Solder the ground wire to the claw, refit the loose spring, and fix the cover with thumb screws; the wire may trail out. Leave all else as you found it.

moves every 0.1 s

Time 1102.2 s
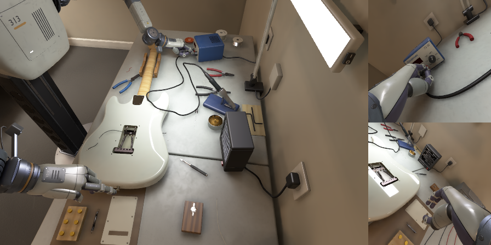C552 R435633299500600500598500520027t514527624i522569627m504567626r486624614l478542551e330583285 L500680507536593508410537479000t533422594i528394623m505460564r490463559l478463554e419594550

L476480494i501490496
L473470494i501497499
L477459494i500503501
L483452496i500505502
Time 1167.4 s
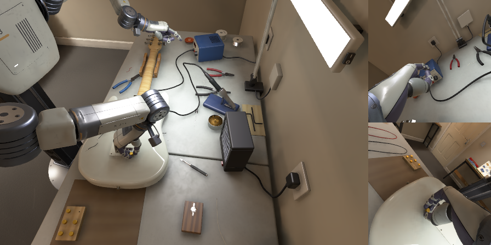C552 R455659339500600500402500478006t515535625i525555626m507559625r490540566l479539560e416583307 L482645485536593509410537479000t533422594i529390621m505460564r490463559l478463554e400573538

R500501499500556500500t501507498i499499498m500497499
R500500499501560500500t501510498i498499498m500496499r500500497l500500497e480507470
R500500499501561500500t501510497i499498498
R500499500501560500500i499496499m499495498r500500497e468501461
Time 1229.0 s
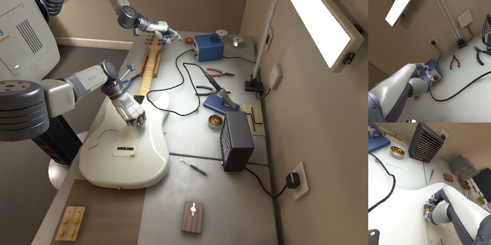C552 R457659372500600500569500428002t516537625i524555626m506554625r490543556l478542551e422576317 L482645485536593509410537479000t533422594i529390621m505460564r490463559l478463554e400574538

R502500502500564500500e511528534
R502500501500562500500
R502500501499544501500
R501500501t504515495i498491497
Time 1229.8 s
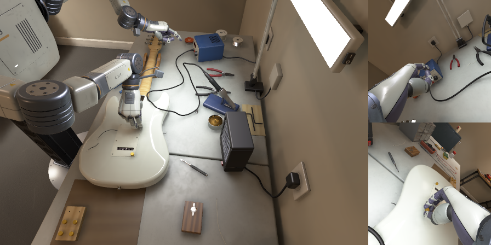C552 R457659372500600500496500400002t516538625i524556626m506555625r490543556l478542551e425586328 L482645485536593509410537479000t533422594i529390621m505460564r490463559l478463554e400573538

R501500500500499500500t500501500i500499500m500499500
R501500500500498500500t500498500i500502500m500501500
R501500500500497500500t501496500i500504500m500504500
R501500500500487500500t501493500i500508500m500508500r500499502l500499501e500492497
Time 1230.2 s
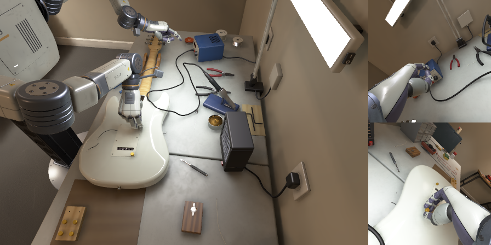C552 R457659372500600500498500400007t515535625i524558626m506556625r490543556l478542551e425586328 L482645485536593509410537479000t533422594i529390621m505460564r490463559l478463554e400573538

R500500500500466500500m500509500l500499503
R499500500500448500500t499497500i499503500m500505501r500498506l501498506e496475478
R498500500500437500500m500501500r500499504l501499504
R499500500500436500500t499501499i500499499
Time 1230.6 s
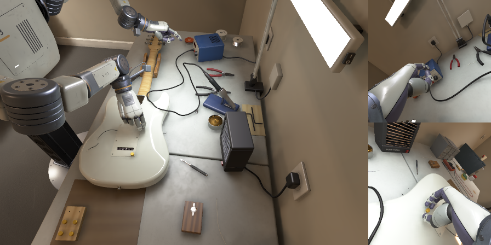C552 R457659372500600500551500414019t515530625i524564626m506564625r490541561l478540556e423579322 L482645485536593509410537479000t533422594i529390621m505460564r490463559l478463554e400573538

R499500500500435500500r500500502l500500502e481487454
R500500500500436500500
R499500499500437500500r500500502e474486453
R500499499500436500500r500500502l500500502e473479459
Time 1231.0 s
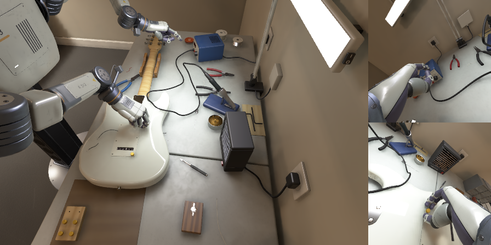C552 R457659372500600499598500479017t515531624i524563625m506564625r490541563l478540557e416573305 L482645485536593509410537479000t533422594i529390621m505460564r490463559l478463554e400573538

R500499499501435500500r500500502e474474466
R500500499501438500500e482468483
R501500499501444500500r500499501l501499501e494456506
R501500500501450500500e507444535
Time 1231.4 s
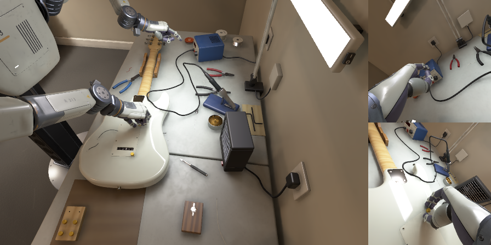C552 R456660372500600499583501555017t515531624i524563625m506564625r490540565l478540559e409562298 L482645484536593509410537479000t533422594i529390621m505460564r490463559l478463554e400574538

R504497501502462499500e511450544
R504498500501477499500
R501499500501487500500e504488517
R500500499500490501500e502498505
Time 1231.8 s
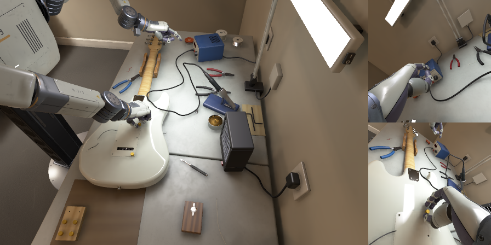C552 R457659372501600500557499582017t515531624i524563625m506564625r490540566l479539560e412548311 L482645485536593509410537479000t533422594i529390621m505460564r490463559l478463554e400573538

R499500498500490501500
R500501498499490501500
R500501498499490500500
R500500500500491500500
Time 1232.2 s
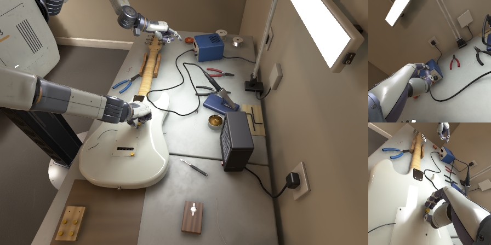C552 R457659372500600500546500589017t515531624i524563625m506564625r490540566l479539560e412549310 L482645485536593509410537479000t533422594i529390621m505460564r490463559l478463554e400573538

R500500500500490500500
R500500500500490500500
R500500501500490500500
R501500501500490500500
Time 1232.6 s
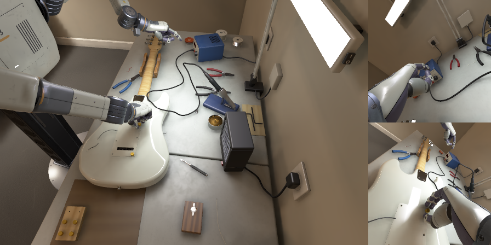C552 R457659372500600500534500594017t515531624i524563625m506564625r490540566l479539560e413550310 L482645485536593509410537479000t533422594i529390621m505460564r490463559l478463554e400573538

R501500500500490500500
R501500501500478500500e503514496
R500500501500459500500e506531492
R500500500500443500500e511548494
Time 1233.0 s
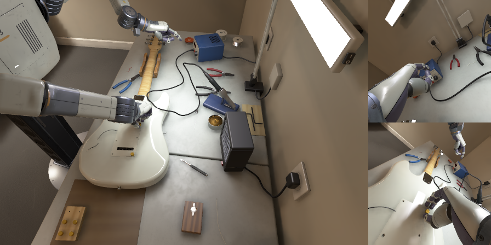C552 R457659372501600500506500600017t515531624i524563625m506564625r490540566l479539560e414555309 L482645485536593509410537479000t533422594i529390621m505460564r490463559l478463554e400573538

R501501498500437500500e514554503
R501501498500437500500e517555515
R501501499499436500500e519545530
R500500500499437500500
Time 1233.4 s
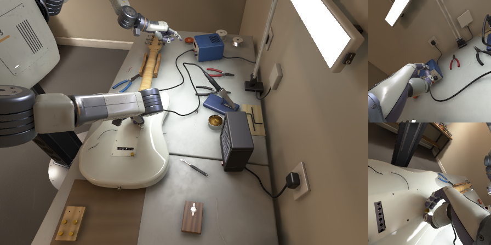C552 R457659371501600500432501574017t515531624i524563625m506564625r490540566l479539560e419574313 L482645485536593509410537479000t533422594i529390621m505460564r490463559l478463554e400574538

R500500502499435500500
R499499502499435501500e516510548
R499499502499435501500e510516538 Le501498500
R499500502499436501500e505524526
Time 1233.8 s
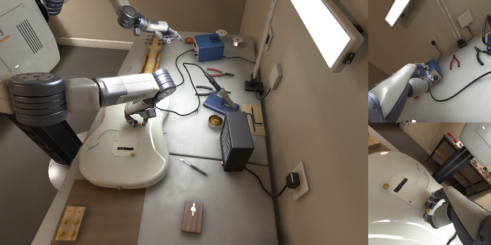C552 R457659372501600500400501500017t515531624i524563625m506564625r490540566l479539560e425580329 L482645485536593509410537479000t533422594i529390621m505460564r490463559l478463554e400573538

R500501502500436500500e501528514
R500500502500450500500e499522506
R500499502499472500500
R500499501499490500500
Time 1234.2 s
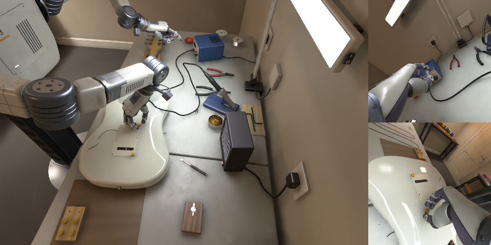C552 R458659372500600500420500440017t515531624i524563625m506564625r490540566l479539560e426588332 L482645485536593509410537479000t533422594i529390621m505460564r490463559l478463554e400573538

hold
hold
hold
R499500501e501490502
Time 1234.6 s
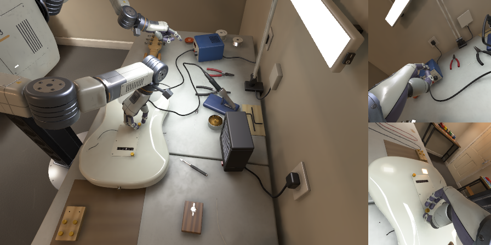C552 R458659372500600500421500439017t515531624i524563625m506564625r490540566l479539560e426588333 L482645485536593509410537479000t533422594i529390621m505460564r490463559l478463554e400573538

Re503480507
Re503470510
R500500500e503470512 Le500498500
Re502472515
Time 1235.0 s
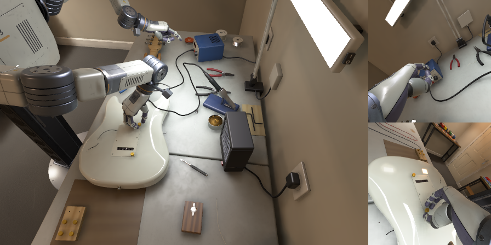C552 R457659372500600500421500439017t515531624i524563625m506564625r490540566l479539560e427579336 L482645485536593509410537479000t533422594i529390621m505460564r490463559l478463554e400573538

R500500500500501500500t500503500i500496500m500496500e500478511
R501500500500502500500e500492505
R500500500500503500500t500503500i500496500m500496500e500503498
R500501499t500503500i500496500m500496500e500508495
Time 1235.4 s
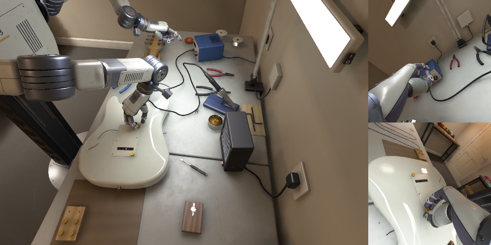C552 R457659372500600500420500440011t515534624i524559625m506560625r490540566l479539560e427575339 L482645485536593509410537479000t533422594i529390621m505460564r490463559l478463554e400573538

R500500499500502500500t500503500i500496500m500496500
R500500500500503500500t500503500i500495500m500496500
R500500500500515500500t500499500i499495500m500496500e500502498
R500500500500536500500t500501500i499499500m501500500
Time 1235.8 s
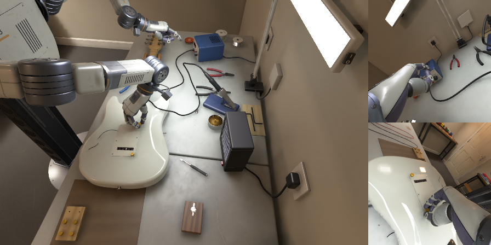C552 R457659372500600499416500446005t515535624i524555626m506555625r490540566l479539560e427576337 L482645485536593509410537479000t533422594i529390621m505460564r490463559l478463554e400573538

R501501499501554500500t501506498i499498498m500499499r500501499l500500499
R500501500501563500500t501509497i499496498m500497498r500500497l501500497
R500500500501564500500
R499499500500563500500t501508498i499495498m500496498r500500497l501500497e488498454
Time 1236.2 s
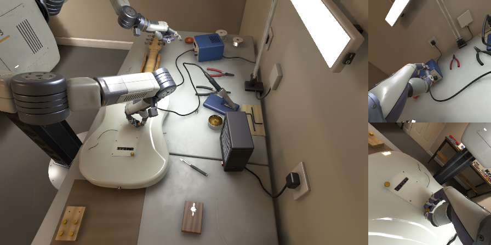C552 R458659372501600500401501516004t515537624i524555625m506555625r490540563l479539557e425580327 L482645485536593509410537479000t533422594i529390621m505460564r490463559l478463554e400573538

R499499499500564500500i498495498m500496498r500500497l501500497
R499499500500565500500t502510497i498495498r500500497
R499500500501564500500m500496498r500500497l500500498
R499500500501563500500t502511496i499494498r500501497l500500498e474480455
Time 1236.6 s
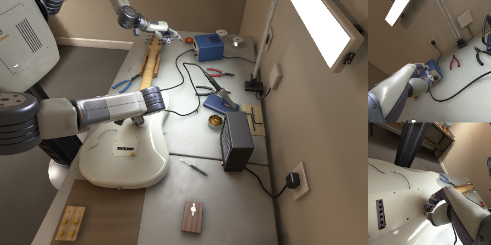C552 R457659372500600499445501583003t514537624i523555625m506555624r490540560l479539554e417577308 L482645485536593509410537479000t533422594i529390621m505460564r490463559l478463554e400573538

R499499500501564500500l500501498
R499499501500564500500r500501498
R499499501500553500500t503511497m499495498l500501499
R499499501500534499500
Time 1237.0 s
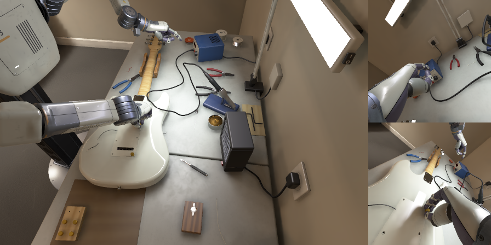C552 R457659372500600500521500598003t514537624i524554625m506555624r490541557l479540552e410563300 L482645484536593509410537479000t533422594i529390621m505460564r490463559l478463554e400573538

R499500501500517499500r499501499l500501499
R500500501500509499500
R500500501500507500500
R500500501500507500500t504512496m500496498r500502499l500501499
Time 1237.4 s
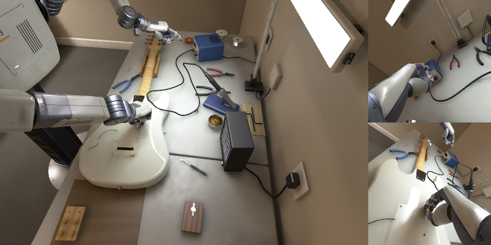C552 R457659372500600500539500592002t514537624i524554625m506554624r490542557l478541551e410557302 L482645485536593509410537479000t533422594i529390621m505460564r490463559l478463554e400573538

R500500501499507500500
R500499501499507500500
R499499501499508500500
R499500501500508500500
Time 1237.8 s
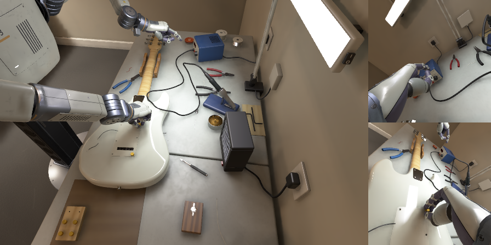C552 R457659372500600500549500587002t514537624i524554625m506554624r490543556l478542551e411552306 L482645485536593509410537479000t533422594i529390621m505460564r490463559l478463554e400573538

R499499502500507500500
R499499503501507500500
R500499502500507499500
R500499502500508499500e502492510
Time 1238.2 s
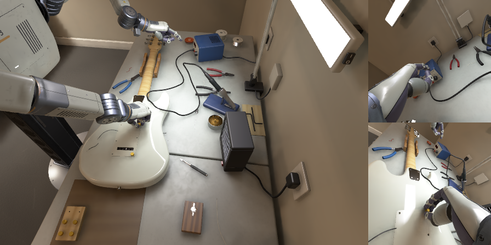C552 R457659372500600501557499582003t514537624i524554625m506554624r490543556l478542551e412549309 L482645484536593509410537479000t533422594i529390621m505460564r490463559l478463554e400573538

R500499502499508499500e501495506
R500499502499511500500e500499500
R500500501499528500500
R500500502499546501500e501514491
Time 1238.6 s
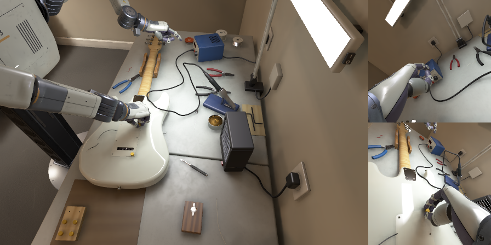C552 R457659372501600501570499571003t514536624i524554625m506554624r490543556l478542551e412548310 L482645484536593509410537479000t533422594i529390621m505460564r490463559l478463554e400573538

R499500502499559501500
R500500502500563501500e511534499
R500500503500564500500e516547503
R500500502500564500500e519552513
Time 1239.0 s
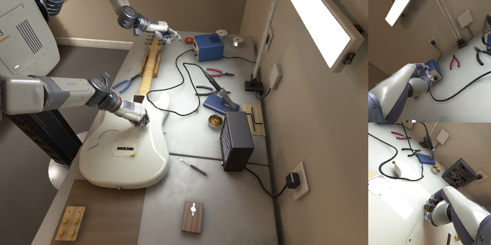C552 R457659372500600501600500501002t514536624i524554625m506554624r490543556l478542551e415559308 L482645485536593509410537479000t533422594i529390621m505460564r490463559l478463554e400573538

R501500502499564500500
R501500502499564500500
R501500502499564500500e518526539
R501500502500564500500
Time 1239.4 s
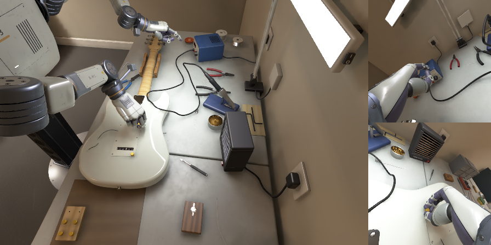C552 R457659372500600500569500427002t515537624i524555625m506554624r490543556l478542551e422574319 L482645485536593509410537479000t533422594i529390621m505460564r490463559l478463554e400573538

R502500502500564500500
R502499501500562500500e508527528
R501500501500544500500
R501500501500522500500
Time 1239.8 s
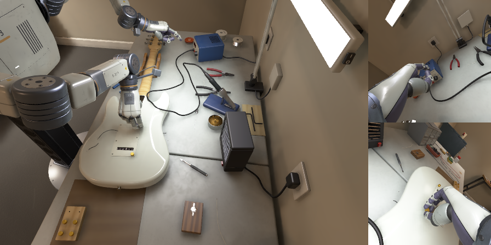C552 R457659372501600500501500400002t515537624i524555625m506554624r490543556l478542551e425583328 L482645485536593509410537479000t533422594i529390621m505460564r490463559l478463554e400573538

hold
Rt503508498i499496499m500499500
hold
hold
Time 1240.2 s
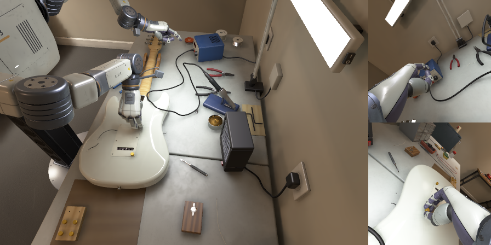C552 R457659372501600500496500400003t515537624i524555626m506555625r490543556l478542551e425583329 L482645485536593509410537479000t533422594i529390621m505460564r490463559l478463554e400573538

R501500500500499500500t502506498
R501500500500498500500t501502499i499498499m500499499
R501500500500498500500t500499500i500501500m500501500
R501500500500494500500t500497500i500503500m500503500
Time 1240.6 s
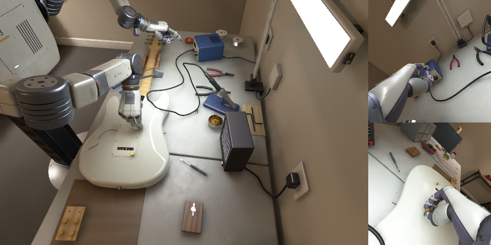C552 R457659372501600500498500400005t515536624i524556626m506556625r490543556l478542551e425583329 L482645485536593509410537479000t533422594i529390621m505460564r490463559l478463554e400573538

R500500500500475500500t500495500i500505500m500505500
R500500500500454500500t500494500i500507500m500507500r500499502l500499501e496478483
R499500500500440500500t500497500i500505500m500506500r500498506l501498505
R499499500500436500500m500503500r500499504l500498504e488479464
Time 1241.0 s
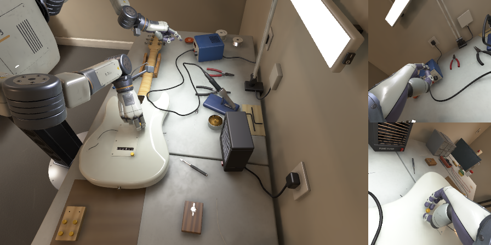C552 R458659372501600500543500410017t514531624i524563626m506563625r490542558l478541552e424577324 L482645485536593509410537479000t533422594i529390621m505460564r490463559l478463554e400573538

R498500500500435500500m501500500r500497504l501499506e482494453
R499500499500435500500r500498504e476503446
R499500499500436500500m500499500l501499504
R500499499500436500500r500500502l500500502e472487454
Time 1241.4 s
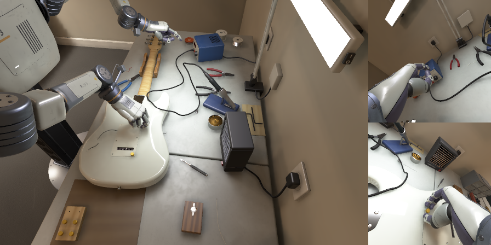C552 R457659372500600499596500472017t515531624i524563626m507563625r490539564l479539559e416575306 L482645485536593509410537479000t533422594i529390621m505460564r490463559l478463554e400573538

R500500499500436500500r500500502l500500501e474478464
R500500500501436500500r500501501e479469476
R500500499501443500500r500501501
R501499500502450500500e500452516
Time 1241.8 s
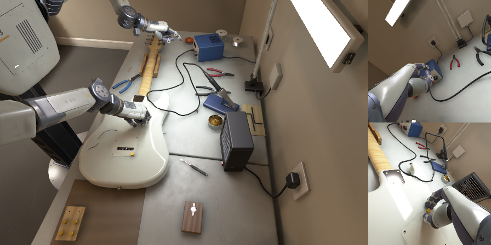C552 R456659372500600499587501549017t515531624i524563626m506563625r490540565l479539559e408565297 L482645485536593509410537479000t533422594i529390621m505460564r490463559l478463554e400573538

R503499500501458499500e510444541
R505497500501470498500
R503498500501481499500
R500499500501489501500e504489515
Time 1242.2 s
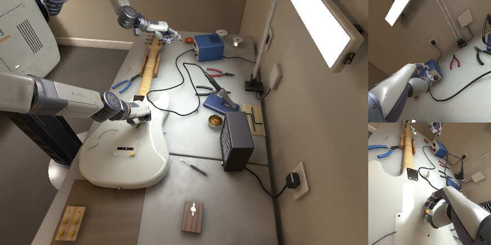C552 R457659372502600500558499581017t515531624i524563626m506563625r490540566l479539559e411549309 L482645485536593509410537479000t533422594i529390621m505460564r490463559l478463554e400573538

R499501499500490501500e503498506
R499501498499490501500
R499502498499489501500e501506497
R500501498499489501500
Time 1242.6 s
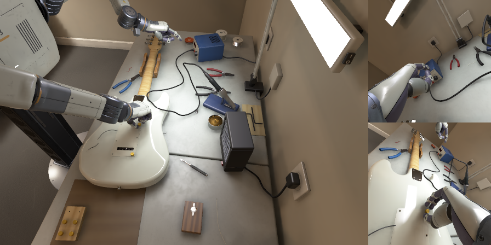C552 R457659372501600500548500588017t515531624i524563626m506563625r490540566l479539559e412549311 L482645485536593509410537479000t533422594i529390621m505460564r490463559l478463554e400573538

R500500500500490500500
R500500500500490500500
R500500501500491500500
R501500500500491500500
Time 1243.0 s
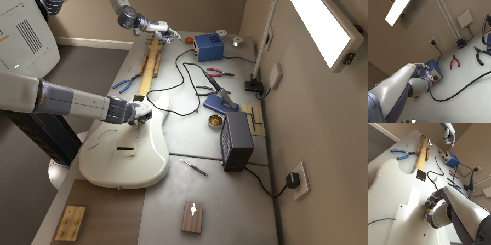C552 R457659372500600500536500593017t515531624i524563626m506563625r490540566l479539559e413550310 L482645485536593509410537479000t533422594i529390621m505460564r490463559l478463554e400573538

R500500501500490500500
R500500500500488500500e501508497
R500500501500473500500
R500500501500454500500e508537493
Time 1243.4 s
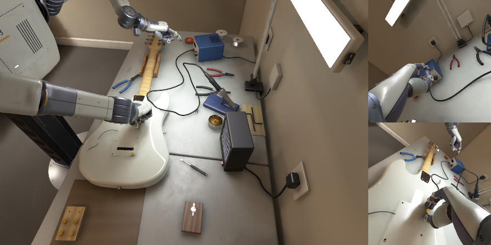C552 R457659372500600500519500598017t515531624i524563626m506563625r490540566l479539559e413553309 L482645485536593509410537479000t533422594i529390621m505460564r490463559l478463554e400573538

R501499501500440500500e512551496
R501501498500436500500e514562502
R502501497500436500500e518551521
R501501498499436500500
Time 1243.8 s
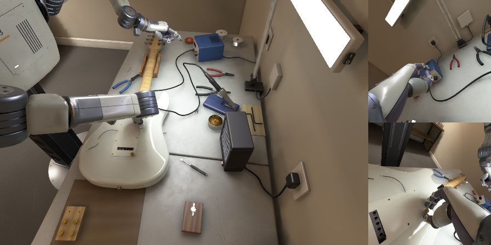C552 R457659372501600500444500583017t515531624i524563626m506563625r490540566l479539559e418572310 L482645484536593509410537479000t533422594i529390621m505460564r490463559l478463554e400573538

R500500501499435500500
R499499503499435500500
R499500502499435501500e513516544 Le500500500
R500500501499435501500e507525532
